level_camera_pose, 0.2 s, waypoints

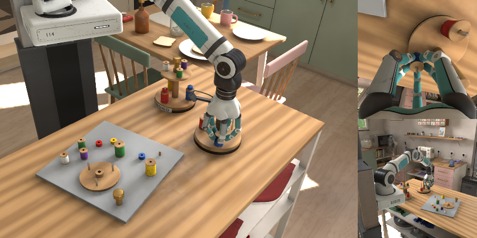R 162 693 870, 0 100 0, 96 0 27, 26, tips 0 -22 146, 20 -6 146, 12 17 146, -13 17 146, -21 -7 146. Base. Camera 754, 3 59 81, 100 -5 0
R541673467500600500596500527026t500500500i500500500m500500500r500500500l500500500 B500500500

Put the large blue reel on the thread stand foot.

R540673467500600500596500527028t500499500i502500500m500501500r499500500l499500500
